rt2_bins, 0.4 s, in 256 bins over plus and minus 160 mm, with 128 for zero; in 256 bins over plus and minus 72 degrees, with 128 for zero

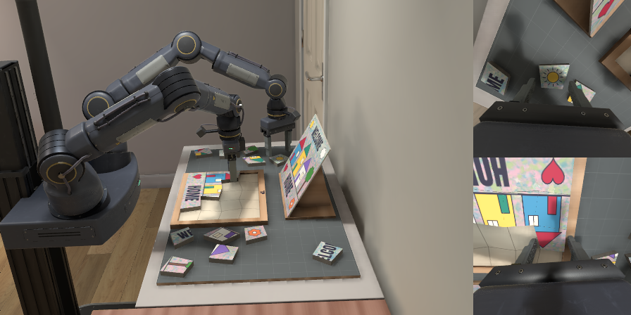R 472 89 37, 0 1 -100, -11 99 1, 62. L 628 226 49, 0 0 -100, -85 -52 0, 68. Base. Camera 535 -1330 697, -3 92 -39, 100 1 -6

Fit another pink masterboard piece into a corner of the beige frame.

0 127 121 141 128 128 121 110 128 128 128 128 128 128 98 128 128 128
